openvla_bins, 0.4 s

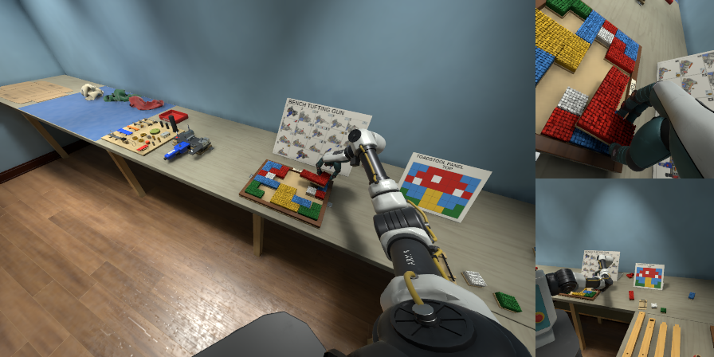R 257 -16 790, -4 72 69, -83 -42 38, 34, tips 15 22 124, 24 71 125, 6 70 125, -10 43 56, -22 42 51. Base. Head -26 38. Camera 600, 5 -72 -69

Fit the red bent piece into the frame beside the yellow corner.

128 128 128 128 128 128 51 128 128 128 128 128 128 128 128 128 128 128 128 128 128 128 123 135 154 128 128
